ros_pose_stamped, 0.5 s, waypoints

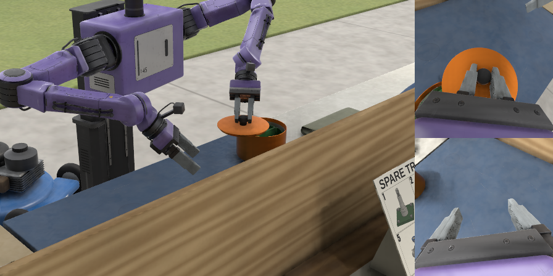R 527 -345 158, 59 41 -69, 58 -81 2, 94. L 486 -21 158, 36 -68 -64, -88 -47 -1, 29. Base. Camera 1401 -1578 902, -51 76 -41, 83 56 0
right_pose: {position: {x: 0.5275, y: -0.3447, z: 0.1580}, orientation: {x: -0.874, y: -0.286, z: -0.376, w: 0.113}}
right_gripper: {position: 0.0940}
left_pose: {position: {x: 0.4863, y: -0.0214, z: 0.1580}, orientation: {x: 0.776, y: -0.468, z: 0.364, w: 0.216}}
left_gripper: {position: 0.0288}
base: {forward: 0.0000, left: 0.0000, turn_left: 0.000}

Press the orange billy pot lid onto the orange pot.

right_pose: {position: {x: 0.5276, y: -0.3454, z: 0.1576}, orientation: {x: -0.874, y: -0.286, z: -0.375, w: 0.113}}
left_pose: {position: {x: 0.4878, y: -0.0098, z: 0.1548}, orientation: {x: 0.776, y: -0.468, z: 0.364, w: 0.216}}
left_gripper: {position: 0.0004}
base: {forward: 0.0001, left: 0.0000, turn_left: 0.000}
